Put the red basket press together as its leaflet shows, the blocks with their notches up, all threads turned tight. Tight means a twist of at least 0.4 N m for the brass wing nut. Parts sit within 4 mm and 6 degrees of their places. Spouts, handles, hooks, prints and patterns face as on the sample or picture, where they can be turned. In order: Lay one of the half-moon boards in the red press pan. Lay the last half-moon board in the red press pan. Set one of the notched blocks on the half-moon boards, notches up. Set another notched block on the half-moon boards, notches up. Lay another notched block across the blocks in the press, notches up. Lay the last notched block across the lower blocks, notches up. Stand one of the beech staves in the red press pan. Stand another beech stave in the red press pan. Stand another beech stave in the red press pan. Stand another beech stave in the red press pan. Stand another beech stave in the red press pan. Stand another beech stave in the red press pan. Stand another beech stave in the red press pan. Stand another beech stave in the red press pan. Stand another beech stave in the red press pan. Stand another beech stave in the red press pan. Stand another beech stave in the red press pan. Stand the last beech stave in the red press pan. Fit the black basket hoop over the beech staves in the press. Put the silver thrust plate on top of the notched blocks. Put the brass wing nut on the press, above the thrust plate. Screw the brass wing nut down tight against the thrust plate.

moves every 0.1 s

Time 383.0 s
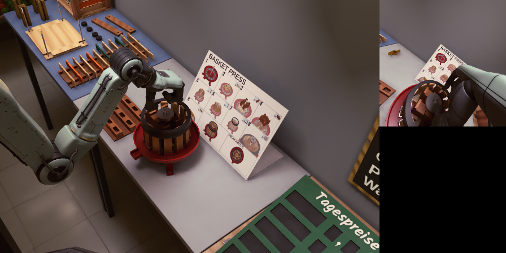C546 R481721489501600502580498559032t521521631i521591632m508552587r487549578e406720429

Rm500500502r500500502
hold
hold
Rt500500501i500501502
Rt501495509i499508510
Rt501483516i498520516
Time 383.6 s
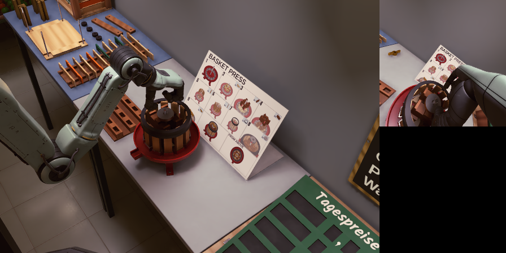C546 R481720489501600502580498560038t522518637i520598640m508552589r487549579e406720429

Rt501473515i498527512
Rt500473507i500521505
Rt499484501i501508501
Rt497494499i501504500
hold
